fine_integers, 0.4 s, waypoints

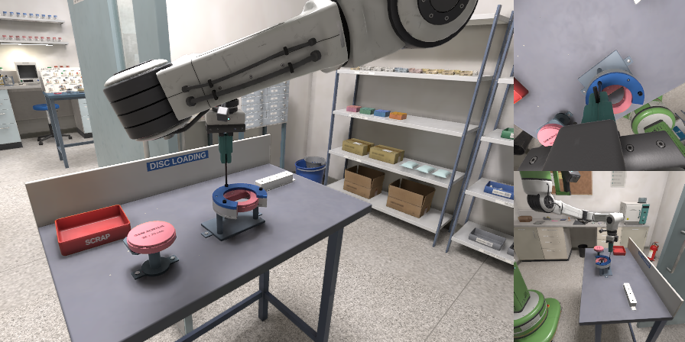R 745 15 187, 1 0 -100, -45 -89 -1, 4. Base. Camera 123 438 441, 71 -61 -36, -64 -76 2
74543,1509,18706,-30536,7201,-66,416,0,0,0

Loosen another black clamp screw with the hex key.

74487,1709,18578,-30715,-6392,-51,0,-5,4,2
